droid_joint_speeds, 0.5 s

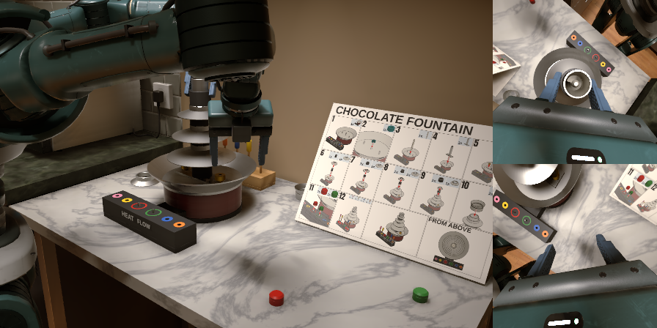R joints 120 64 -124 124 -81 53 -5, 413 -196 213, 21 36 -91, 86 -50 0, 78. L joints 104 22 -99 68 -47 93 -93, 482 62 297, -38 -33 -86, -66 75 0, 50. Torso joints 505. Base. Camera -63 -882 487, 55 77 -32, 81 -58 1

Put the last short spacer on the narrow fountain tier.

[0.00, 0.00, 0.00, 0.00, 0.00, 0.00, 0.00, 0.29, 0.00, 0.00, 0.00, 0.01, -0.01, -0.01, 0.00, 0.37, 0.000, 0.000, 0.000, 0.000]
